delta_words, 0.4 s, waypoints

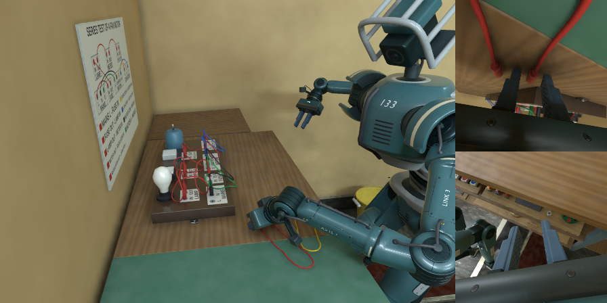R 298 514 1511, -53 71 -46, -67 -1 75, 28. L 55 580 856, -33 69 64, -89 0 -46, 28. Base. Camera 595, -2 38 92, 100 5 0

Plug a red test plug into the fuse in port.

R right 0 L down 1 close 28 B500500500
